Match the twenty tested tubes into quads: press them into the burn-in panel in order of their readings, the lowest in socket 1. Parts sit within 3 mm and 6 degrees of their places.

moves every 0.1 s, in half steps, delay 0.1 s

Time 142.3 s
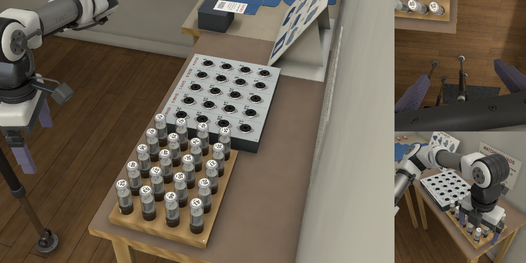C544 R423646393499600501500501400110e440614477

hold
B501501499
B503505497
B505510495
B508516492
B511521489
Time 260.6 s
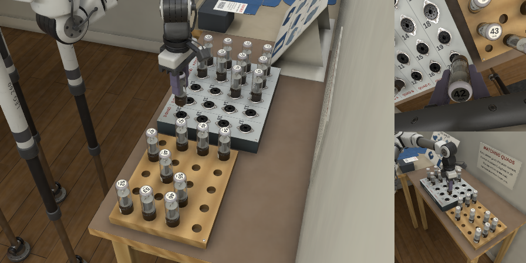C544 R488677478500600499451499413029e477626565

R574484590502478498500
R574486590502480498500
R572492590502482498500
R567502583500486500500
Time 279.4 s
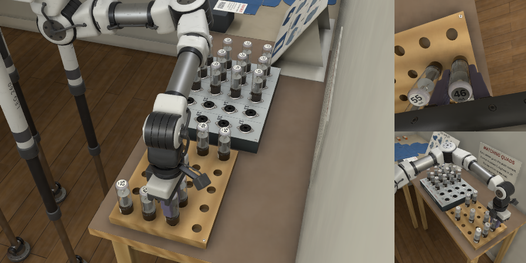C544 R482696395500600500464500407030e495627484

R500386500
R500384500
R501386504500498500500
R508392514
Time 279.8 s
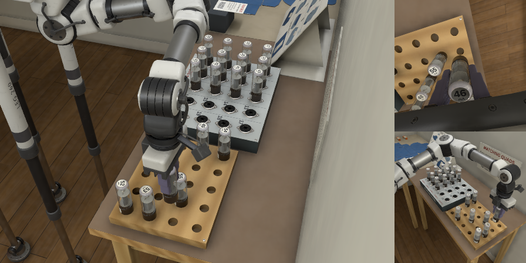C544 R482675395500600500464500407030e493617485

R525416543
R545444571502498500500
R557474591e511484589
R561494596502498500500e510494595
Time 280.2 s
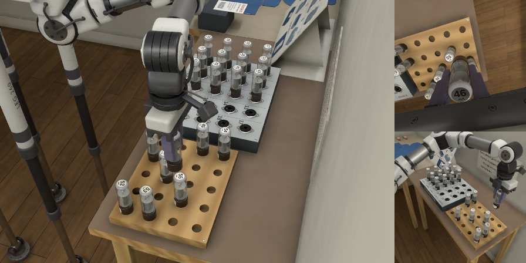C544 R487657403500600500465500406030e492609493

R562506598502498500500e508500597
R564510598e506510596
R564512598500498500500
R562512598500496500500
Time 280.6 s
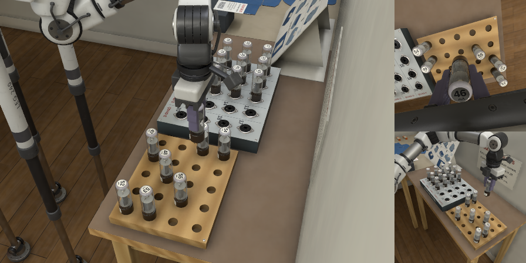C544 R499657422500600500466500406030e493609512

R562512598
R562510598502498500500
R562512598502498500500
R562510598
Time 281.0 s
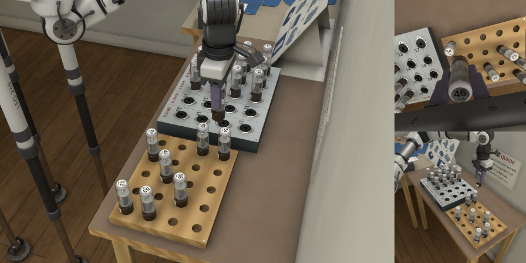C544 R511659442500600499468499405030e492613530

R562510598502498500500
R562512598502498500500
R562520598
R561530596500498498500
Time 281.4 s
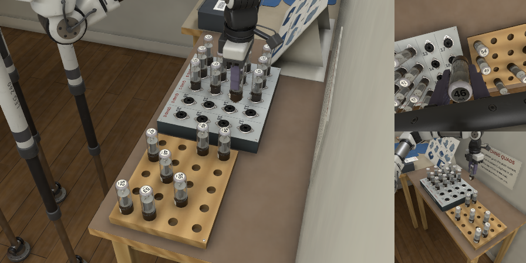C544 R523662462499600500469500405030e488616544

R552550584
R543566568
R527568541
R513558520502498500500
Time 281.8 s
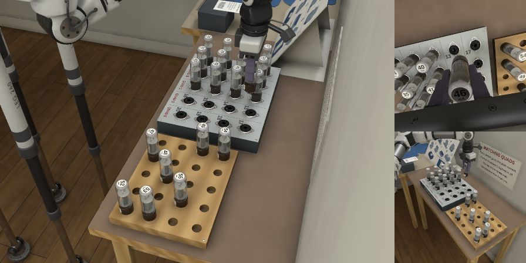C544 R533671479500600499470499405030e484623554

R503534505
R500516500
hold
hold
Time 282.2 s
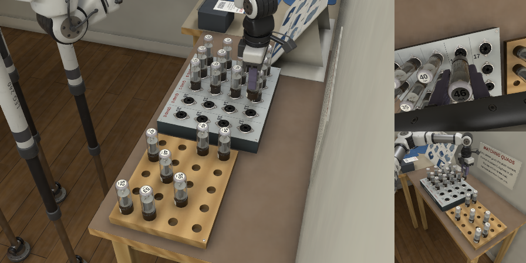C544 R535679481500600500471500404030e484627556

hold
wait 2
R500518498
R502536498
R502550498
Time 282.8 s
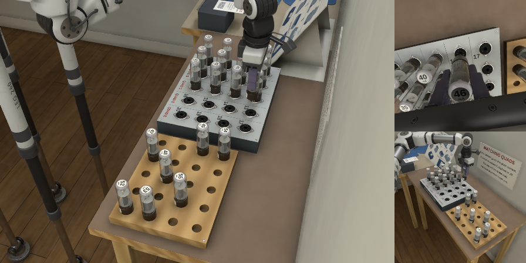C544 R534680481500600500471500404030e485627556

R502546500
R500536500
R500522500
R500514500
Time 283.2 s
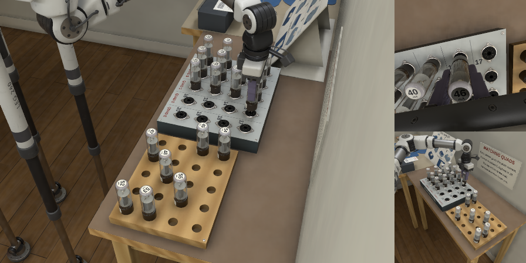C544 R535689481500600500471500404030e485631556

R500512500
R500508500
hold
hold
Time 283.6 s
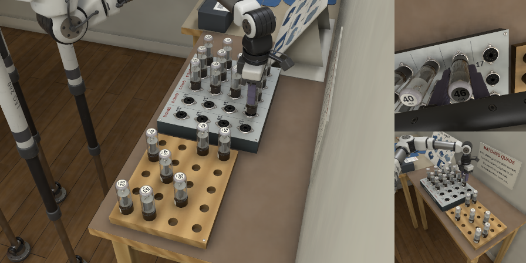C544 R535692481500600500471500404030e485633556

hold
R500510500
R500520500
R500524500
R500522500
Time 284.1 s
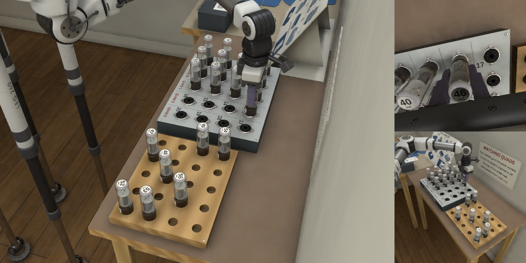C544 R535693481500600500471500404030e485633556

R500522500
hold
R500510500
R500498498
R500494498
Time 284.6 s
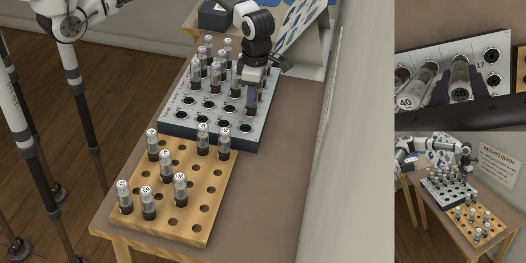C544 R535693481500600500471500404029e485634557

hold
hold
R500498498500500500513
R500500498
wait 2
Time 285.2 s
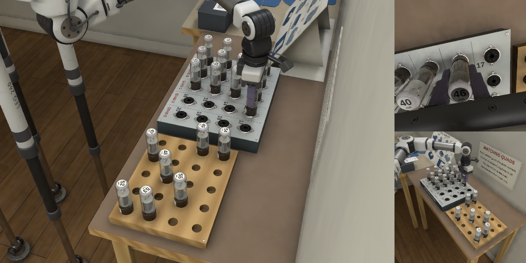C544 R535693481500600500471500404035e485634557

hold
hold
hold
R500480500
R500456500
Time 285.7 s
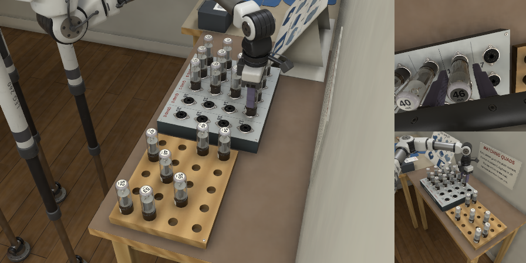C544 R535693481500600500471500404042e485633557

R500426500500502500500
R496410499
R478404488500504500500
R454418474500506500500
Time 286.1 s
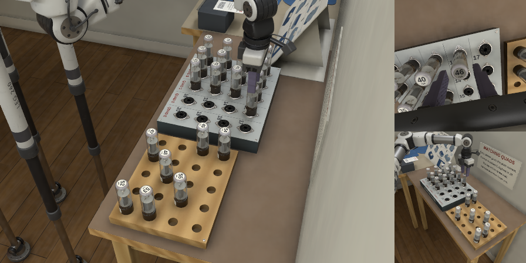C544 R534678481500600500470500405042e484627556

R428450461500508500500
R411482452500508500500
R401506450500508502500
R401514448500510502500
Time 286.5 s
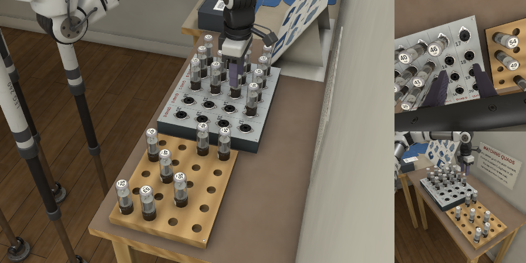C544 R520669473501600500465500406042e483621555

R401518448500510502500
R401520448500510502500
R401520450500508502500e513492470
R401518448500510502500e515486462
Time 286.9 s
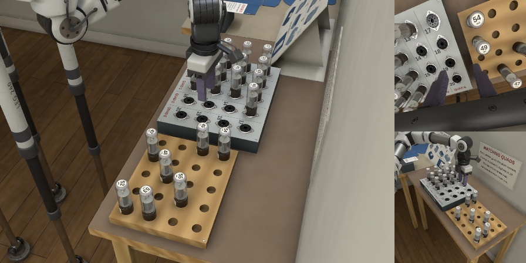C544 R500672463500600500459500409042e485620552

R401518448500510502500e518488454
R401520448500508502500
R403524451500508500500
R411526454500506500500
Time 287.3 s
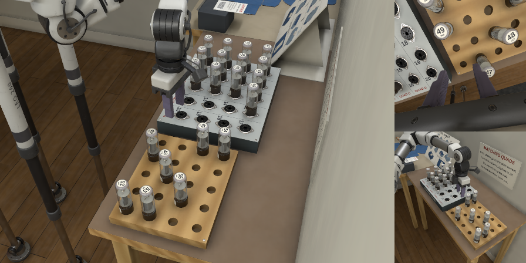C544 R481676452500600500454500411042e489617543

R431528466500504502500
R457528478498502502500
R481522491
R494512497
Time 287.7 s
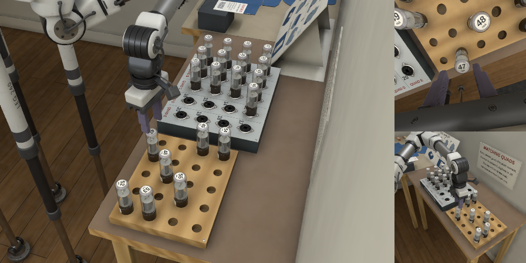C544 R469682446500600500451500413042e492617533

hold
hold
R500500500
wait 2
R500518500
R500538500
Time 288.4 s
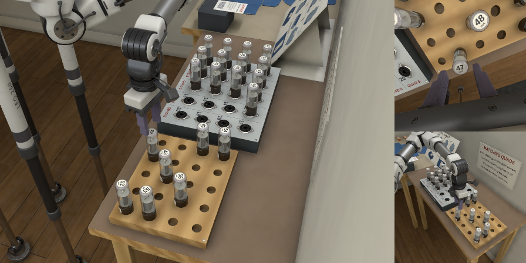C544 R468683445500600500451500413042e493618532

R500558500
R500562500
R500560502
R500550500500502500479
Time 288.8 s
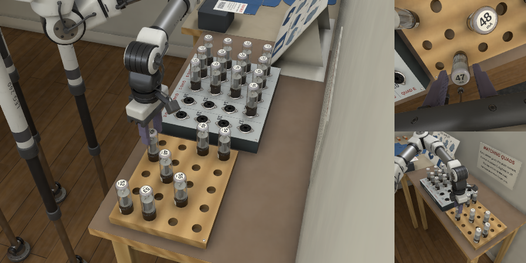C544 R468692445500600500451500413042e494622531

R500532500
R500514500500500500500
hold
R502500500
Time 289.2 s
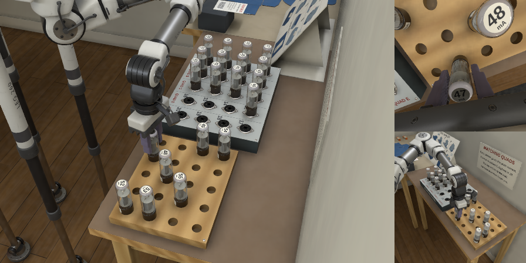C544 R468700445500600500451500413030e495626530

hold
hold
hold
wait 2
R500476500
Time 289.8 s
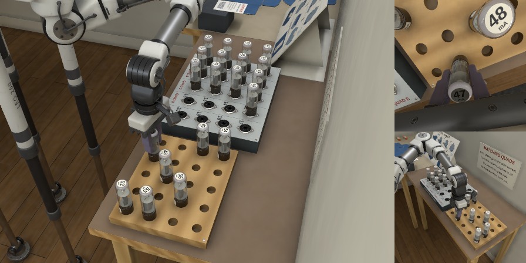C544 R469700445500600500451500413029e495626530

R500450500
R509422508
R523410518500498500500
R552420539500494500500
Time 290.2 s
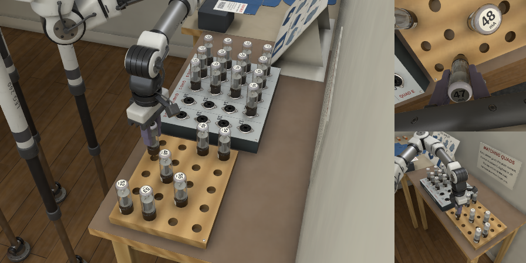C544 R469691446500600500451500413029e494622532

R575444558500492500500
R591466571502490500500
R595478573502488500500
R597482574502486500500
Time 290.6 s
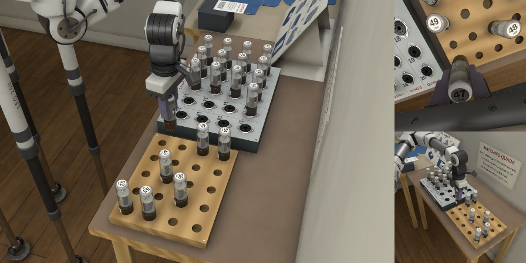C544 R482678456500600499455499411029e487619546

R597484574500486498500
R597484574500486498500
R597486574500488498500
R597492574500490498500
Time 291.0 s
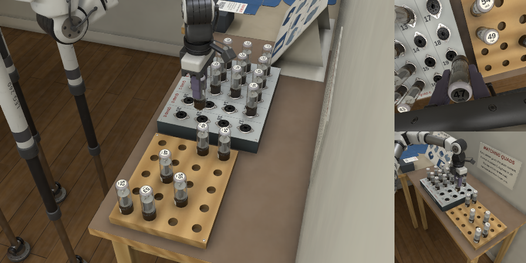C544 R501675471500600500464499407029e481621559

R591502571502490498500
R566518552
R540530529
R516528511
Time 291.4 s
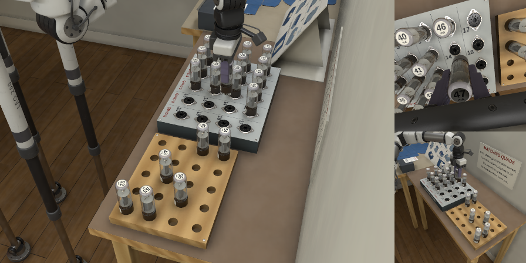C544 R518675485499600500470500405029e477623565

R506514503
R500504500
R500502500500500500490
hold
